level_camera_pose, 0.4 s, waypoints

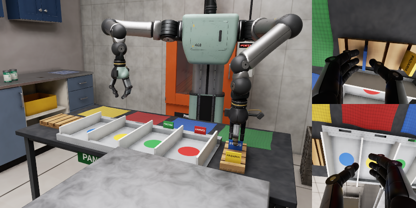R -181 269 1240, 0 100 0, 97 0 -25, 24, tips 0 -22 145, 23 20 147, 0 20 146, -23 20 147. L 339 395 955, 3 100 8, -37 9 -93, 24, tips 0 22 144, 23 -20 146, 0 -20 146, -23 -20 146. Base. Camera 460, 0 25 97, 100 -1 0
R455567560500600500597500475024t500500500i500500500m500500500r500500500 L585599489503600508463509407024t500500500i500500500m500500500r500500500 B500500500

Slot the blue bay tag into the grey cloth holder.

L585601489503600508463509407024m500499500r500499500
